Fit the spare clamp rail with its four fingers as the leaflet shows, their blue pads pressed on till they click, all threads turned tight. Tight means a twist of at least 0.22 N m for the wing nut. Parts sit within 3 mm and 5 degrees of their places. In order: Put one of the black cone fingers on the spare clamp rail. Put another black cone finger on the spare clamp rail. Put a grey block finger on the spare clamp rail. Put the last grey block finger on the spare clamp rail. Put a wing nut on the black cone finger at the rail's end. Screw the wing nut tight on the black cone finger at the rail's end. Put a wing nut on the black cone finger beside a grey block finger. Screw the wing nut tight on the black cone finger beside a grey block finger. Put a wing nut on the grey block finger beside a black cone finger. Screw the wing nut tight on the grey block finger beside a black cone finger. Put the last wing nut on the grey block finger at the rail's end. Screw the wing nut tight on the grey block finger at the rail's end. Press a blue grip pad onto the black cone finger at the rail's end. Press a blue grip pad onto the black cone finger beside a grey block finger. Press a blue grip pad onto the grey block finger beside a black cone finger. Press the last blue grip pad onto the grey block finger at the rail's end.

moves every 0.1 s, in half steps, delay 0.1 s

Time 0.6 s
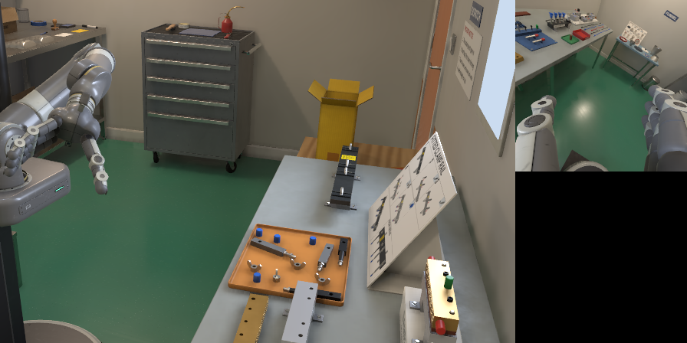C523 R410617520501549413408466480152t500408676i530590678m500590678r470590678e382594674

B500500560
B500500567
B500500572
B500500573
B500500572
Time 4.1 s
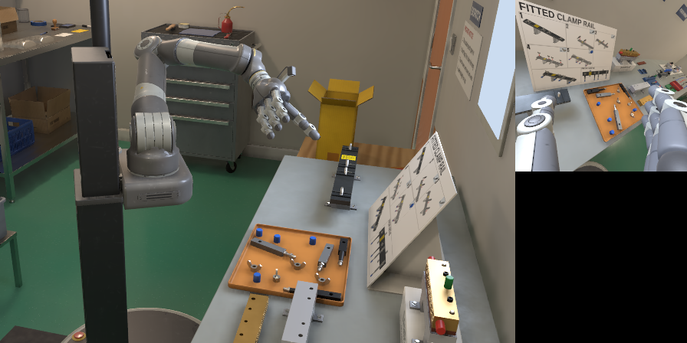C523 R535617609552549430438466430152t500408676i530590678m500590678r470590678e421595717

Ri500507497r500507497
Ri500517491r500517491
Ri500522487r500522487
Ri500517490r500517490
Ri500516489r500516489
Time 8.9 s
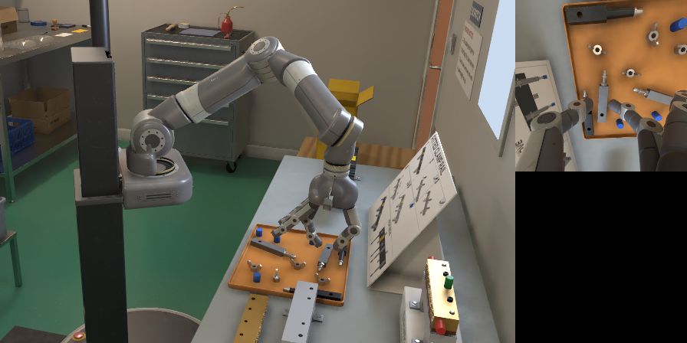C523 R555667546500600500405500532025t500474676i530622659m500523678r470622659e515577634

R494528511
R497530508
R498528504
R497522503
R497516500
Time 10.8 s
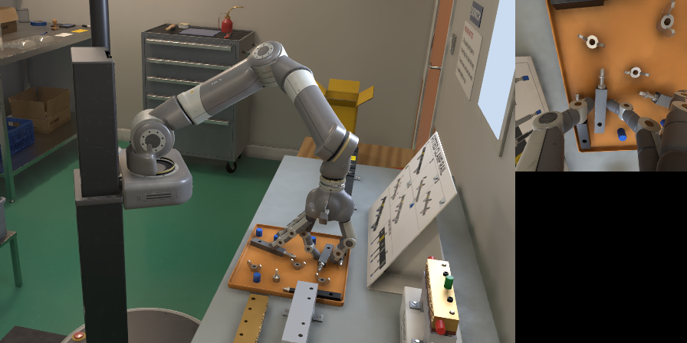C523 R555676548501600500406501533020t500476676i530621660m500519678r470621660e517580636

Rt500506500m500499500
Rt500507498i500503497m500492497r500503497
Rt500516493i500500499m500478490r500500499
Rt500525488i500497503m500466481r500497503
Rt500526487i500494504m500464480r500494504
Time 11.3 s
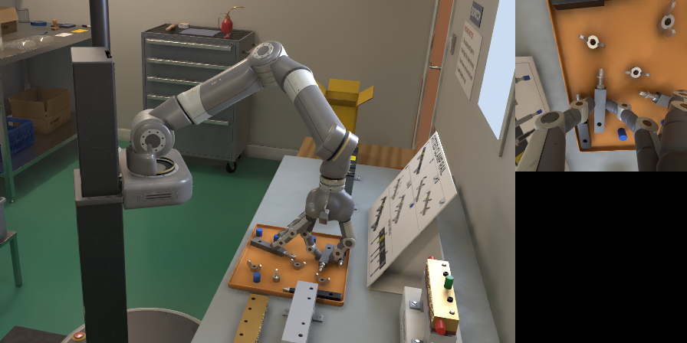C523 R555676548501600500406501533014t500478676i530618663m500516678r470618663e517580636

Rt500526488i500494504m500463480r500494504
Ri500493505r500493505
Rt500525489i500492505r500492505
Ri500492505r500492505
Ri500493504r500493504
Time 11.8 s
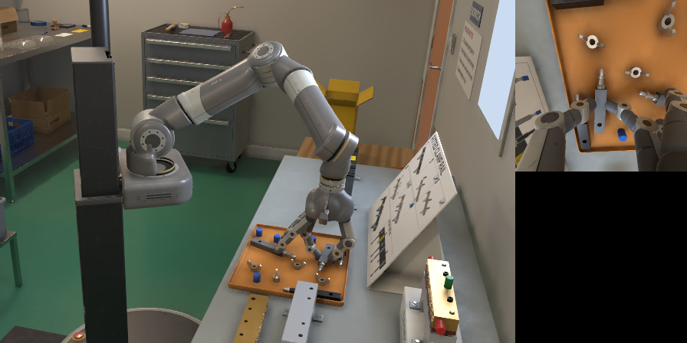C523 R555676548501600500406501533013t500480675i530609669m500516677r470607670e517580636

R497500500i500493504r500493504
R497488500500498500500
R497472500500494500500i500493504r500496502
R491468503500482500500
R487474504500472500500
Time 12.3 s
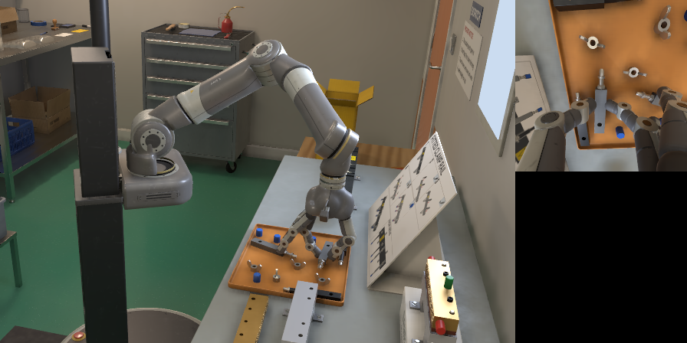C523 R554672548500600500404500529013t500480675i530600674m500516678r470599675e515577636

R481484506500466500500i500498501r500498501
R477492508503464500500
R476500506501466501500
R479506506500466500500
R481514506500466500500
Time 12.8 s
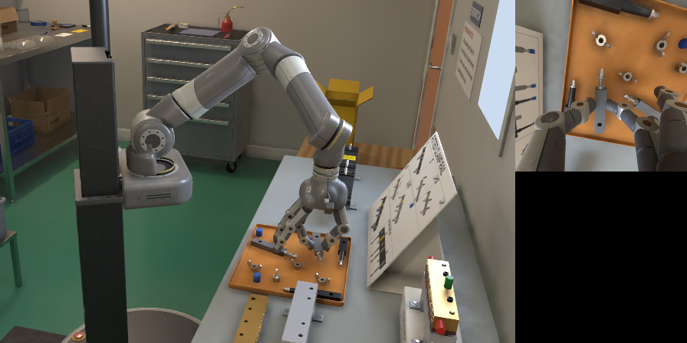C523 R549670550500600500400500496013t500480675i530598675m500516678r470597676e509569635

R486520505500468500500
R493524501500478500500
R497524500
R497516500500498500500
hold
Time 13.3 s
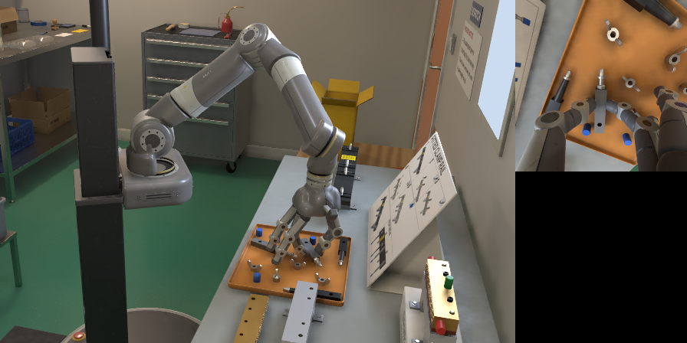C523 R547676550500600500403500476013t500480675i530598675m500516678r470597676e508569633

hold
R500502500
hold
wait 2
R499500499t500513495m500480491
Rt500499500m500499500
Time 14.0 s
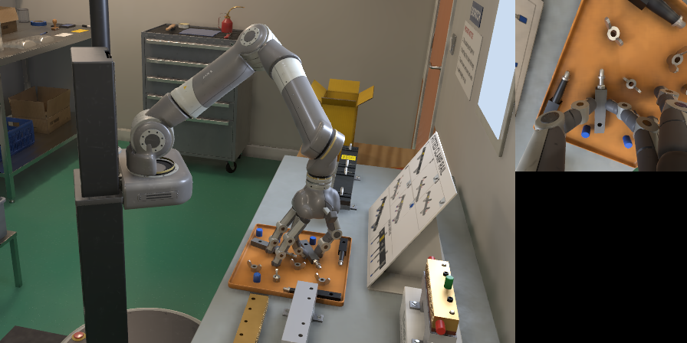C523 R547676551500600500403500476014t500480675i530598675m500516678r470597676e508569633

R499498499t500498500m500501500
Rt500497500m500502500
Rt500497500m500503500
Rt500495500i500508496m500506500r500508496
Ri500515491r500516490
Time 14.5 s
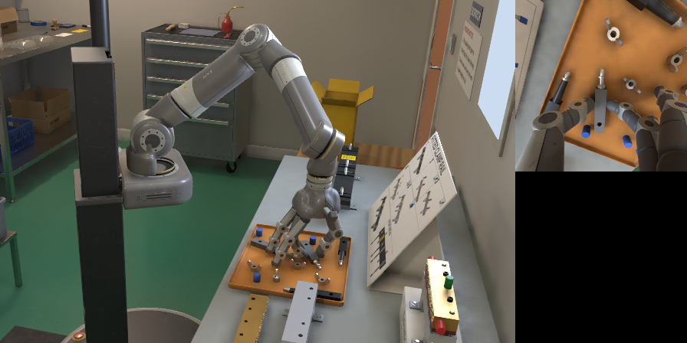C523 R547676550500600500403500476023t500475676i530600675m500521678r470599675e508569633

Rt500498500i500515490r500516490
R499496501i500513491r500515490
R499480501i500513490r500513490
R500466500i500510491m500499500r500510492
R504460502500506500500t500501500i500506494
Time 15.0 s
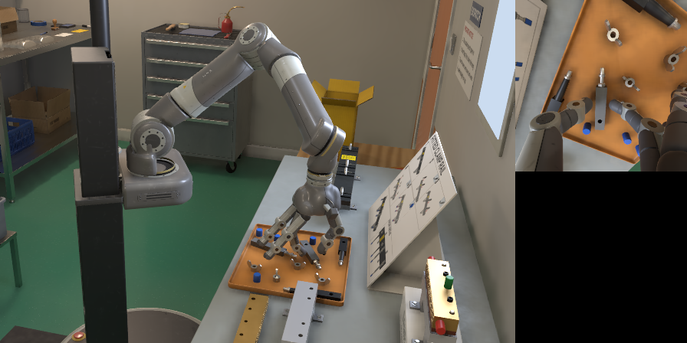C523 R547672551500600500403500476028t500473676i530621660m500525678r470621661e507567634

R511462503500512500500r500505496
R520468506500518500500r500502498
R528476509500522500500
R541480514500526500500
R549484517500530500500r500503497
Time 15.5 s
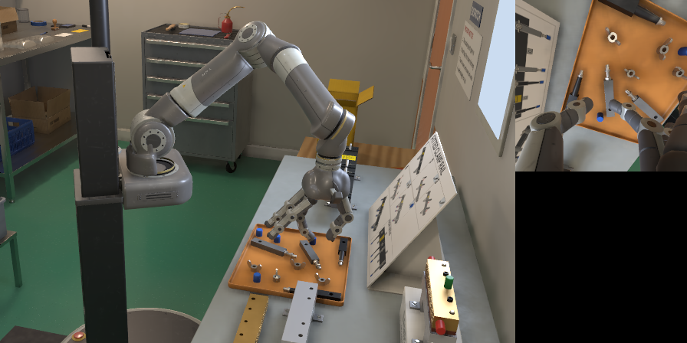C523 R554663553500600500400500494027t500474676i530624657m500524678r470622659e508569637

R553488516500532500500r500503497
R553494516501530499500
R543498514501524499500
R529502511500516500500
R514510506499508499500
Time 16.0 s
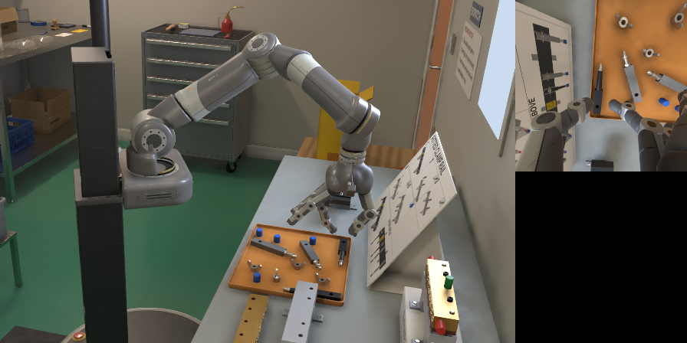C523 R567662557499600500402499519027t500474676i530624657m500524678r470622659e514576639

R504516502
R499512499501500499500
hold
R497502500
hold
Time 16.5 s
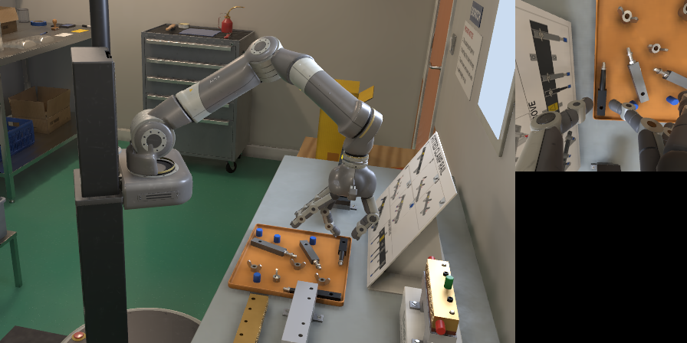C523 R568664558500600500402500521027t500474676i530624657m500524678r470622659e515577639

hold
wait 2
R496508501
R493518501
R493524501
R493524501
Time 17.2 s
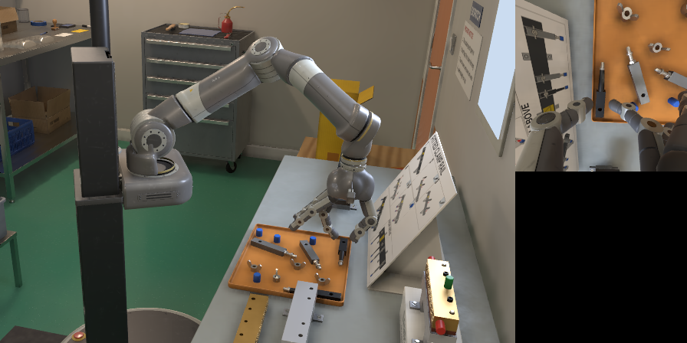C523 R567668558500600500402500521027t500474676i530624657m500524678r470622659e515578640

R496522501
R497518500
R499514501
R496510501
R489504502
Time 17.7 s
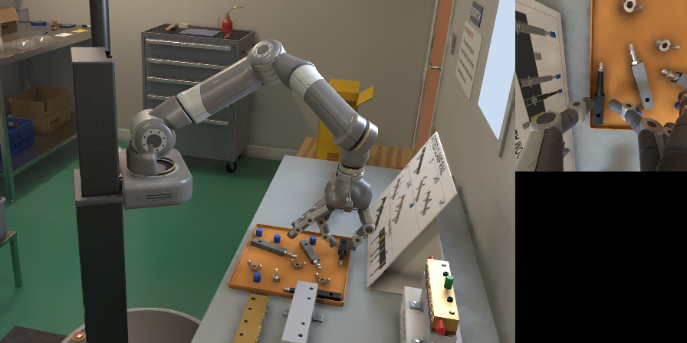C523 R566673558500600500402500520027t500474676i530624657m500524678r470622659e516580640

R479500504
R476498503
R476500503
R476500503
R477500505
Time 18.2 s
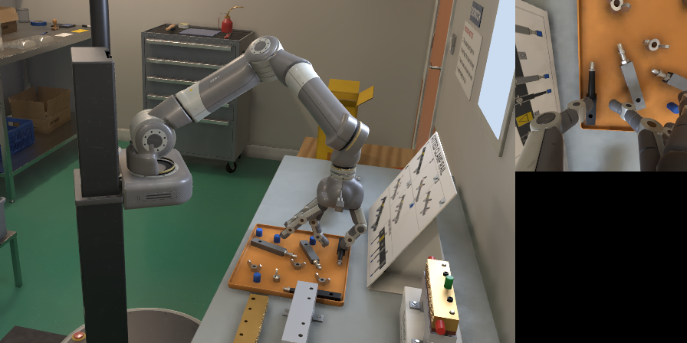C523 R561673559500600500402500520027t500473676i530624657m500524678r470622659e514577642

R486500502t500501500
R497500500
R507500496
R513504496
R513508496
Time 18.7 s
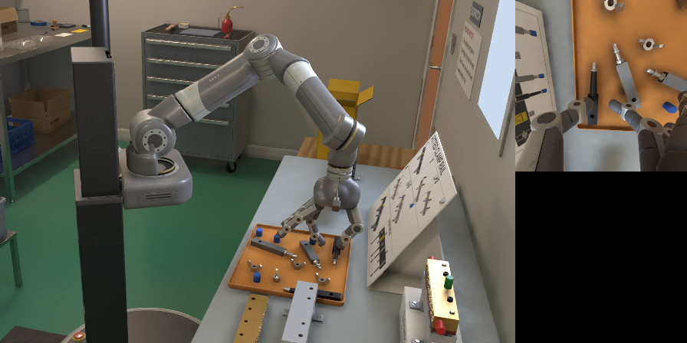C523 R561673559500600500402500520026t500474676i530624657m500524678r470622659e514577642

R510512499
R504514499
R500514500
hold
hold
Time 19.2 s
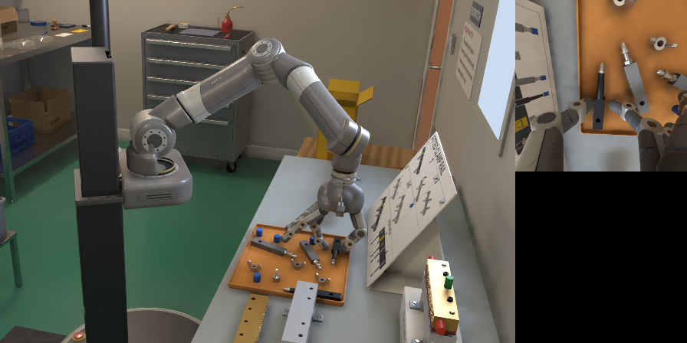C523 R562676559500600500402500521026t500474676i530624657m500524678r470622659e516579642

hold
Rm500495500r500503498
hold
Rm500494500
Rm500494500
Rm500493499
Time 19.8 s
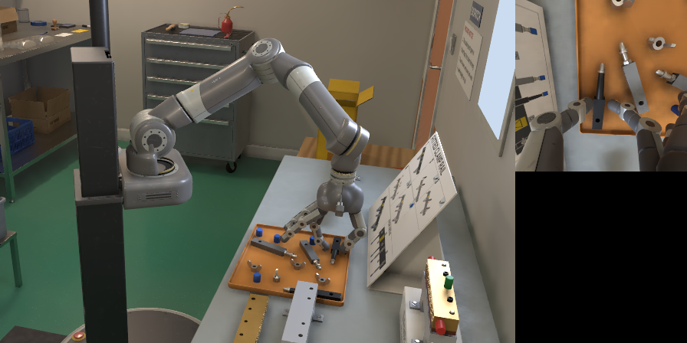C523 R562676559500600500402500521024t500474676i530624657m500521679r470624657e516579642

R501504499499500499500m500493499
Rm500493499
hold
Rm500494499
Rm500494499
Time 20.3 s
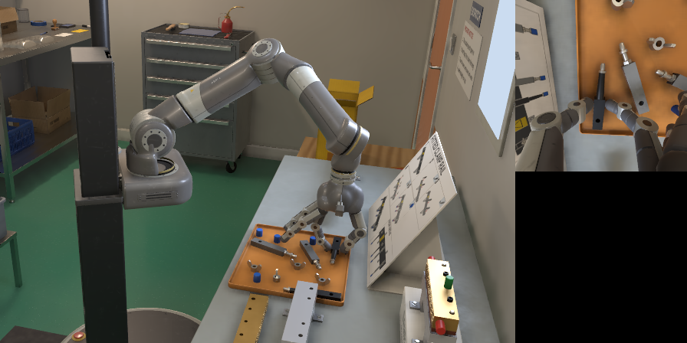C523 R562676559500600500402500521019t500474676i530624657m500516678r470625657e516579642

Rm500494500
Rt500509497i500499501m500486494r500497503
Rt500518493i500497503m500473486r500493506
Rt500526489i500494505m500464479r500493506
Ri500492506r500492506
Ri500492506r500492506
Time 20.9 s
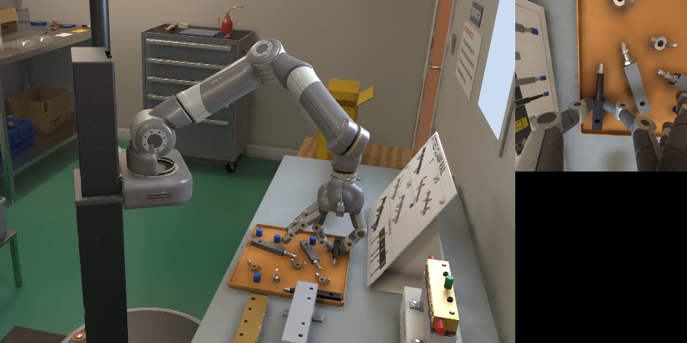C523 R562676559500600500402500521014t500476675i530620660m500513677r470618662e516579642

Ri500492506r500492506
Ri500492505r500492505
Ri500492505r500492505
R500488500i500492505r500492505
R504466499i500494504r500492505
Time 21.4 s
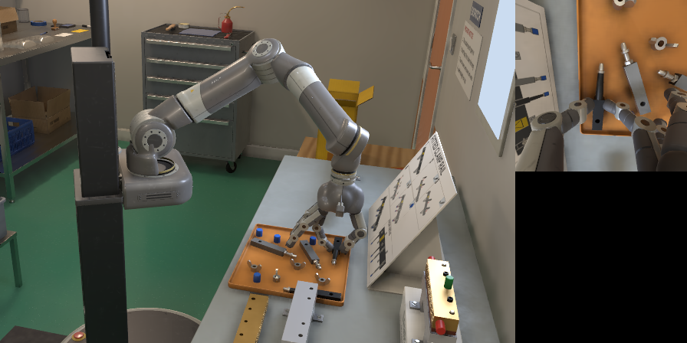C523 R562676559500600500402500521013t500477675i530608669m500513677r470606671e515579642

R510440505500498500500i500494504r500493504
R512424516500496497500i500493504r500496502
R512426527497486494500i500493504
R512442536495474491500i500493503r500498500
R512460536495468491500
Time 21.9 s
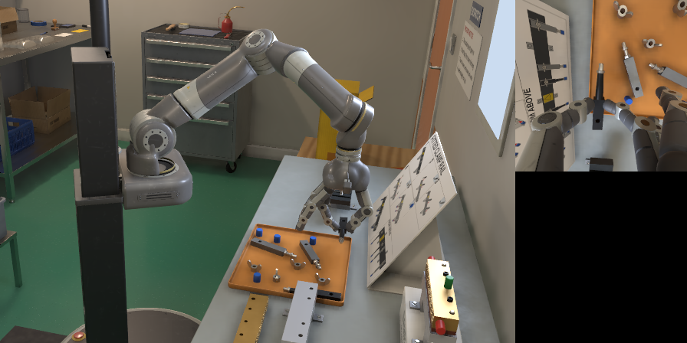C523 R566659563504600498401504512013t500477675i530598675m500513677r470598675e508570646

R512472533495466494500r500497501e471474522
R510478531495464494500e471476522
R505482531493464493500
R500486533493466493500
R500488533495466494500
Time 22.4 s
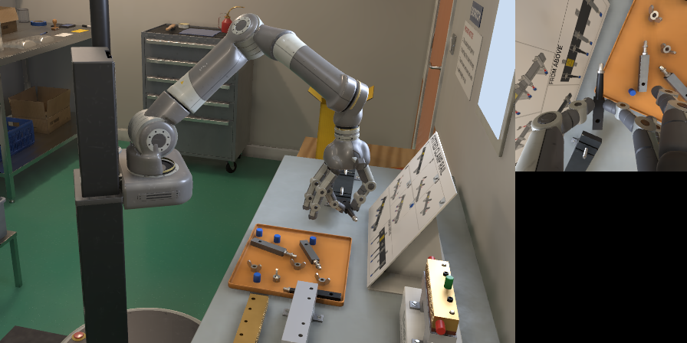C523 R569652573512599495403510478013t500477675i530594676m500513677r470595676e498562652

R500490533495466494500
R499490534493466493500
R499490534492466494500
R500492533492466494500
R502494534492466494500
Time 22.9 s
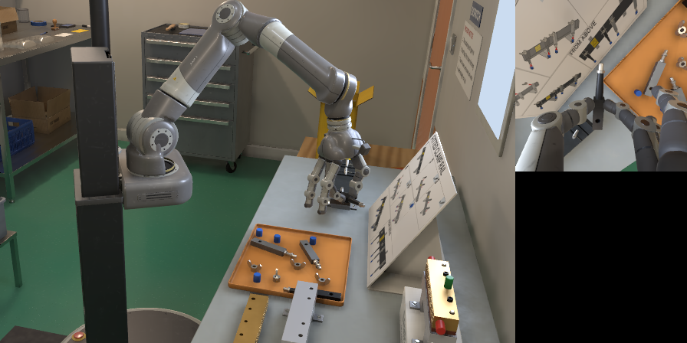C523 R569649582520598493416513447013t500477675i530594676m500513677r470595676e487554654

R499494534492466494500
R499494534492466494500
R500494535490466495500
R500496535490466495500
R500496535490466495500
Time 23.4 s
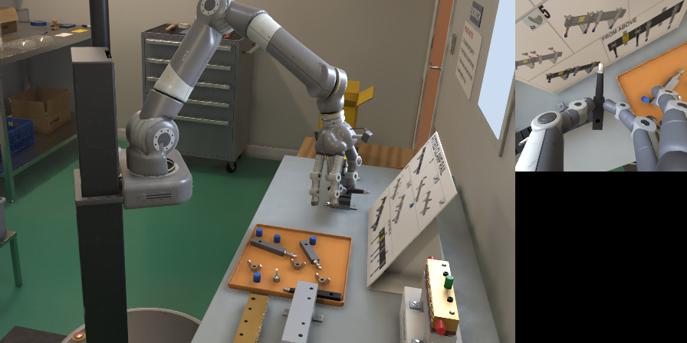C523 R570648592528596492440511421013t500477675i530594676m500513677r470595676e476548654

R499496534490466495500
R500498535490466498500
R500498535492466500500
R502496534492466500500
R502496534490464501500
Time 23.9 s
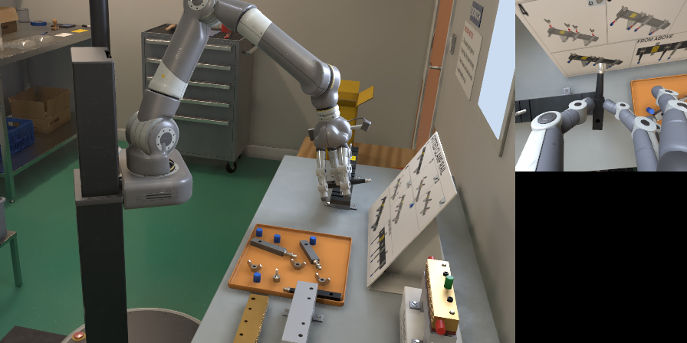C523 R571648602532594493469504405013t500477675i530594676m500513677r470595676e468544651

R502496537491464503500
R502496537491466503500
R502496534492466500500
R500496533492466500500
R500496535491466503500
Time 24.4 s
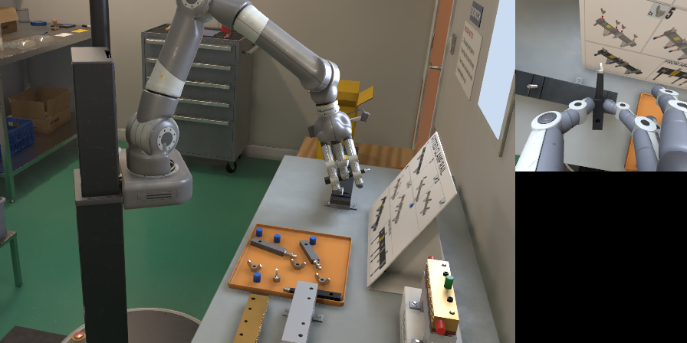C523 R572647612533594496503494400013t500477675i530594676m500513677r470595676e464542648

R500496535490466501500
R502498537492466500500
R502496534492466500500
R502496534490466501500
R500496535490466501500
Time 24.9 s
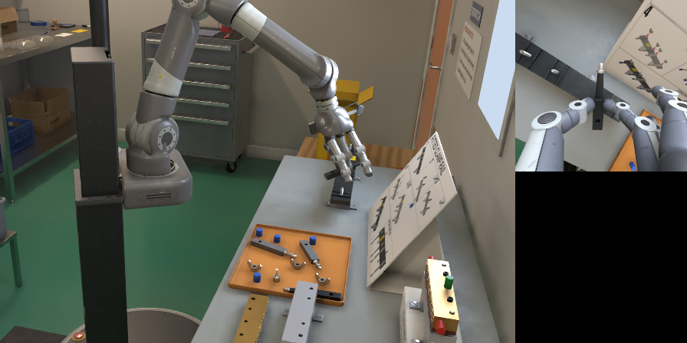C523 R572646622533594498536485408013t500477675i530594676m500513677r470595676e461541647

R500496535492466500500
R500496535492464500500
R502498534492466500500
R502498534492466500500
R500496535492466500500
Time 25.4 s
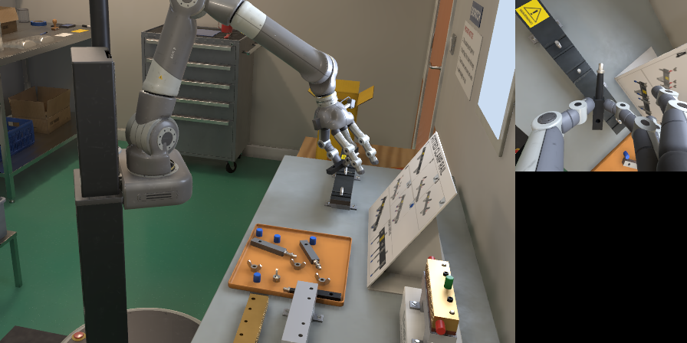C523 R573645632534594500564478427013t500477675i530594676m500513677r470595676e460540646

R499496525493474501500
R498498513497488500500
hold
hold
R499498499500500500500
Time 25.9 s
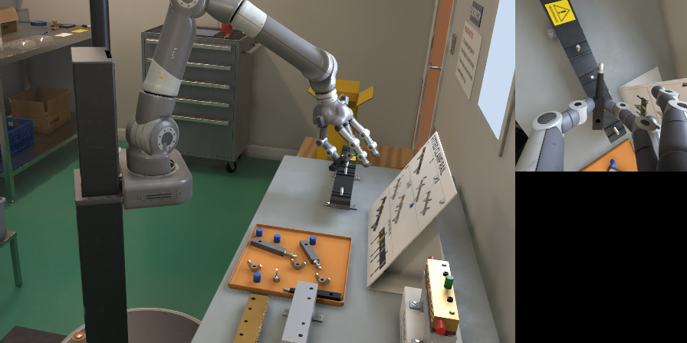C523 R573645637533594502575475438013t500477675i530594676m500513677r470595676e460540645

hold
R498498507497492500500
R499498523494478500500
R502498534492468500500
R502496534490466498500
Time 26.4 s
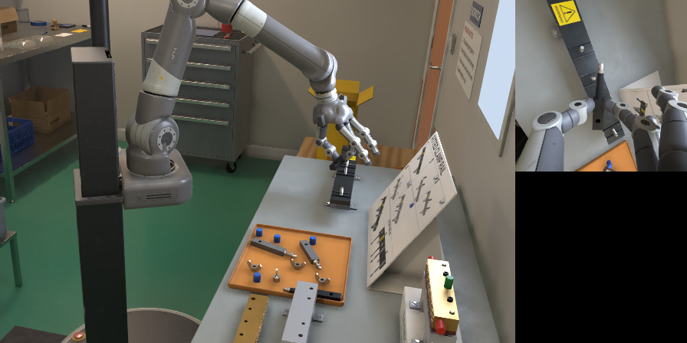C523 R574645640533594503581473448013t500477675i530594676m500513677r470595676e460540646

R500496535490466498500
R500496535490464498500
R502496537492464500500
R502496534491466503500
R503496533490466504500
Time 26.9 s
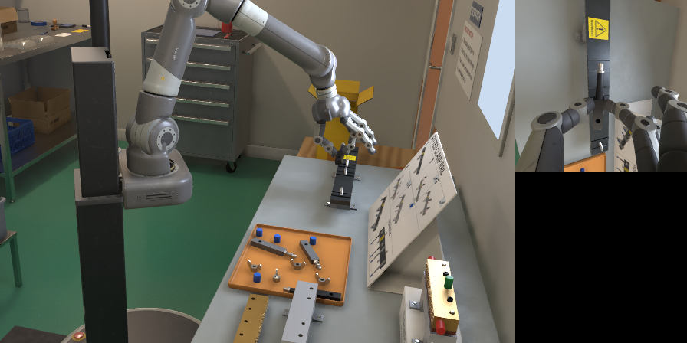C523 R575644650532594505593469481013t500477675i530594676m500513677r470595676e461541646

R503498535490466504500
R503496535491466503500
R502496534491466505500
R502496534491466505500e516510520
R502496534491466505500
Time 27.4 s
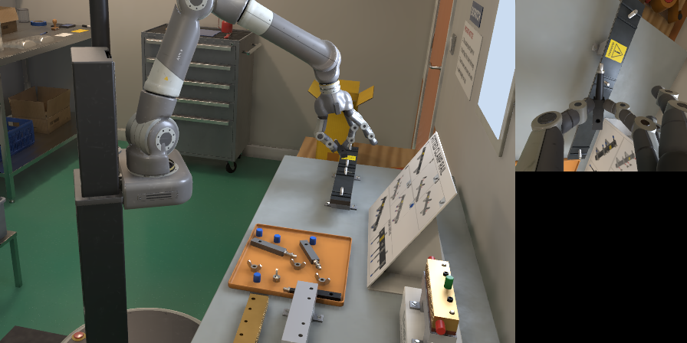C523 R575643660526596506595473516013t500477675i530594676m500513677r470595676e465543650

R500496535493466507500
R502496534493466507500
R503496533493466507500
R502496534493466507500
R502498534493466507500
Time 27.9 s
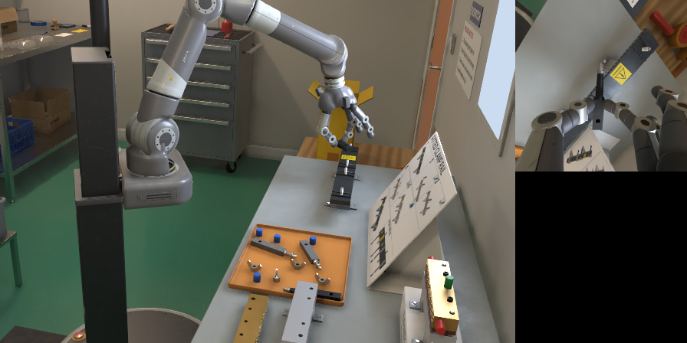C523 R576642670518598506585481548013t500477675i530594676m500513677r470595676e470546654

R502498534493466507500
R503498535493466507500
R502498534494466505500
R503498533496466507500
R502498534496466507500
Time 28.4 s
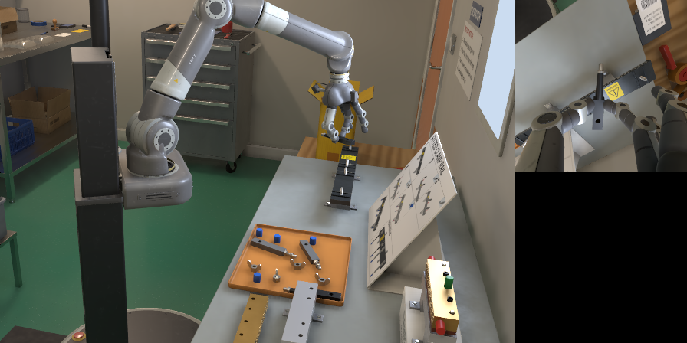C523 R577642680511599504565490575013t500477675i530594676m500513677r470595676e476550658

R503498535496466507500
R503498535496464507500
R504500540496464507500
R503502547496464507500
R503506550497468506500
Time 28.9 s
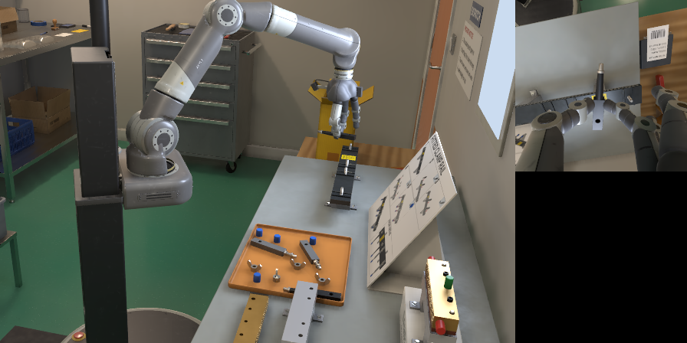C523 R578642690502600501536498593013t500477675i530594676m500513677r470595676e484555663

R503512550500478503500
R502518537500488500500
R499522520500494500500
R498518504
R499510499
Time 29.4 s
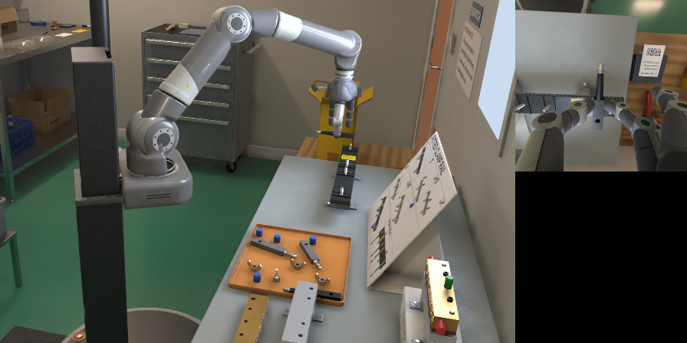C523 R579647700500600500521500598013t500477675i530594676m500513677r470595676e487560666

hold
R497500500
hold
hold
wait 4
R507500510501498499500
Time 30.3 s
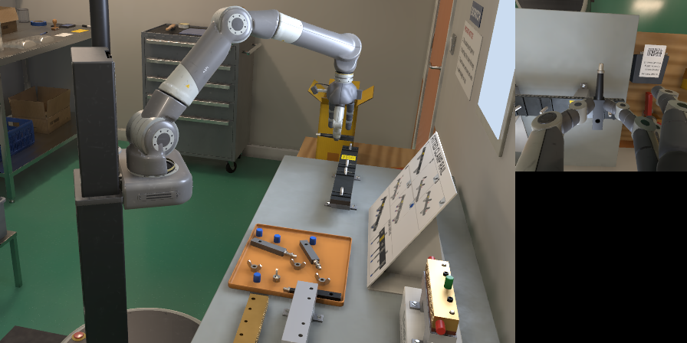C523 R579648700500600500521500598013t500477675i530594676m500513677r470595676e487560666

R516504520504498499500
R518514522504498499500
R515518519503498497500e512518516
R508514514503500497500
R504508510
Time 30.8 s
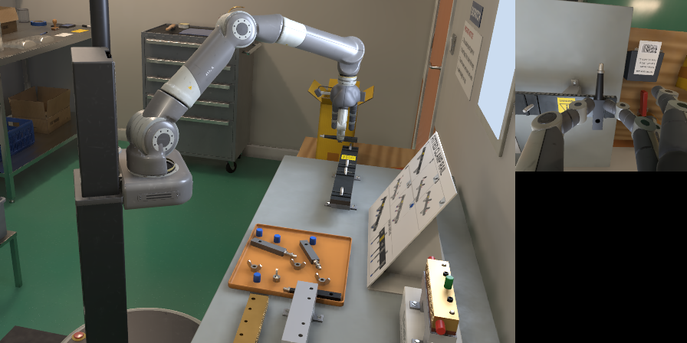C523 R583651706501600503520497598013t500477675i530594676m500513677r470595676e491564669

R501506501501500499500
R500506500
R499508499
R499512499
R499516499
